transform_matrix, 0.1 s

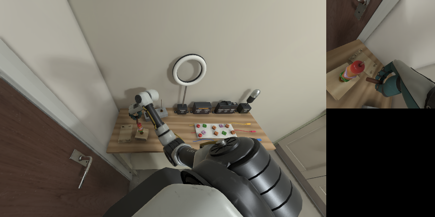R 535 -171 104, 14 -3 -99, 48 87 4, 8, tips 14 34 125, 24 57 126, 7 57 125, -10 43 56, -22 42 51. Base. Head -36 47. Camera 56 -50 697, 55 -39 -74, -59 -81 0
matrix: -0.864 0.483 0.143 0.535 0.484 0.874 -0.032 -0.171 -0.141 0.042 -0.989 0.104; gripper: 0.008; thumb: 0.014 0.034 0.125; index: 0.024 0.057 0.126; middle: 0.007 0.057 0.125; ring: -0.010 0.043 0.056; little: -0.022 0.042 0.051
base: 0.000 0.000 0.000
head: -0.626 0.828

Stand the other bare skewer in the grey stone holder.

matrix: -0.830 0.469 0.302 0.540 0.458 0.882 -0.112 -0.196 -0.319 0.046 -0.947 0.109; gripper: 0.000; thumb: 0.016 0.047 0.121; index: 0.022 0.049 0.123; middle: 0.006 0.052 0.123; little: -0.021 0.042 0.051
